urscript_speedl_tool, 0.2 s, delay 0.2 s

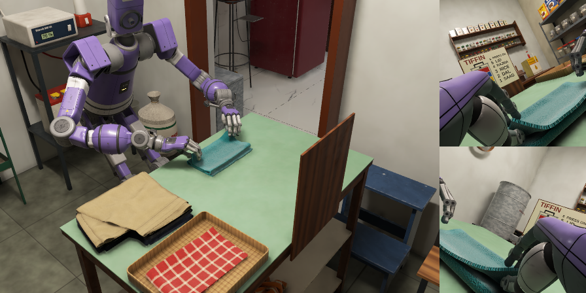R -109 921 1373, 66 75 4, 74 -65 -20, 14, tips 16 32 124, 22 61 126, 4 60 125, -13 65 123. L 27 922 1529, 5 75 -66, -31 64 70, 14, tips 15 -31 124, 21 -61 126, 3 -60 125, -13 -62 122. Base. Camera 1766, -1 54 84, 100 2 0

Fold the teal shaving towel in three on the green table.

speedl(in_tool([0.006, 0.001, -0.009, 0.00, 0.00, 0.00]), a=5) # right
rq_move(185) # right
set_thumb([0.000, 0.000, 0.000]) # right
set_index([-0.001, -0.005, 0.000]) # right
set_middle([0.000, 0.000, 0.000]) # right
set_ring([0.000, 0.000, 0.000]) # right
speedl(in_tool([0.001, -0.004, -0.005, 0.00, 0.00, 0.00]), a=5) # left
rq_move(185) # left
set_thumb([-0.002, -0.005, -0.002]) # left
set_index([0.000, 0.000, 0.000]) # left
set_middle([0.001, 0.004, -0.005]) # left
set_ring([0.000, 0.000, 0.000]) # left
set_base([0.000, 0.000, 0.00])
